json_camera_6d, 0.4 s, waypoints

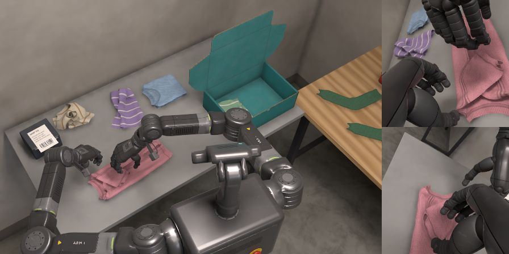R -234 152 1692, -2 60 80, -95 23 -20, 41, tips 15 19 124, 21 74 126, 4 75 125, -12 75 122, -28 77 109. L -370 153 1707, -2 59 81, -56 66 -50, 40, tips 15 -19 124, 21 -75 125, 4 -74 125, -13 -75 122, -28 -77 109. Base. Camera 1560, 3 -60 -80
{"right": {"position": [-0.234, 0.152, 1.692], "rotation": [0.303, 0.768, -0.564, -0.953, 0.230, -0.198], "gripper": 0.041, "thumb": [0.015, 0.019, 0.124], "index": [0.021, 0.074, 0.126], "middle": [0.004, 0.075, 0.125], "ring": [-0.012, 0.075, 0.122], "little": [-0.028, 0.077, 0.109]}, "left": {"position": [-0.370, 0.153, 1.707], "rotation": [0.829, 0.463, -0.315, -0.559, 0.662, -0.499], "gripper": 0.040, "thumb": [0.015, -0.019, 0.124], "index": [0.021, -0.075, 0.125], "middle": [0.004, -0.074, 0.125], "ring": [-0.013, -0.075, 0.122], "little": [-0.028, -0.077, 0.109]}, "base": [0.000, 0.000, 0.000]}

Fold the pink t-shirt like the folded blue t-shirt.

{"right": {"position": [-0.312, 0.229, 1.687], "rotation": [0.625, 0.637, -0.451, -0.781, 0.507, -0.365], "gripper": 0.041, "thumb": [0.015, 0.018, 0.124], "index": [0.021, 0.074, 0.126], "middle": [0.004, 0.075, 0.125], "ring": [-0.012, 0.075, 0.122], "little": [-0.028, 0.077, 0.109]}, "left": {"position": [-0.381, 0.169, 1.739], "rotation": [0.637, 0.632, -0.442, -0.771, 0.519, -0.369], "gripper": 0.040, "thumb": [0.015, -0.019, 0.124], "index": [0.021, -0.075, 0.125], "middle": [0.004, -0.074, 0.125], "ring": [-0.013, -0.075, 0.122], "little": [-0.028, -0.077, 0.109]}, "base": [0.000, 0.000, 0.000]}
